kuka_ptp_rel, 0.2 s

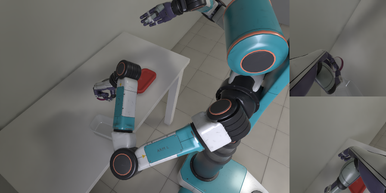R joints 90 41 -51 132 -126 98 -21, 527 -53 350, 54 75 -38, 62 -66 -43, 93, tips 15 -10 122, 21 103 119, 4 105 123, -13 105 119, -28 101 98. L joints 56 44 -40 123 26 -111 37, 534 253 115, -2 37 -93, -100 -7 0, 0, tips 17 -39 104, 20 -54 103, 7 -32 74, -8 -29 67, -17 -31 59. Torso joints 278. Camera 102 567 802, 34 -50 -80, -83 -56 -1

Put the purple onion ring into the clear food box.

L: PTP_REL {A1 -3.98, A2 6.68, A3 2.65, A4 4.68, A5 2.17, A6 0.52, A7 2.37}
L: GRIP(0.3)
